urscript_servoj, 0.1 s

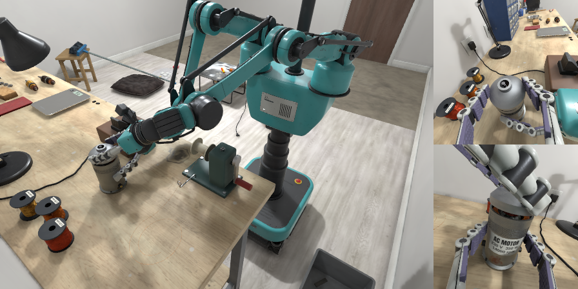R joints 5 72 156 15 13 165, 847 -229 946, 98 -2 -22, -2 -100 0, 76. L joints -15 78 109 53 57 112, 847 -226 1029, 34 -79 -51, -92 -39 0, 73. Torso joints 247. Camera 1117 377 1514, -63 -45 -63, -59 81 1
servoj([0.0796, 1.2525, 2.7296, 0.2583, 0.2265, 2.8752]) # right
rq_move(88) # right
servoj([-0.2694, 1.3603, 1.9030, 0.9301, 1.0024, 1.9490]) # left
rq_move(96) # left
set_torso([0.247])

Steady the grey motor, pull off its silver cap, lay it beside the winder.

servoj([0.0799, 1.2578, 2.7292, 0.2801, 0.2316, 2.8536]) # right
rq_move(124) # right
servoj([-0.2684, 1.3369, 1.8749, 0.9338, 1.0037, 1.9477]) # left
rq_move(113) # left
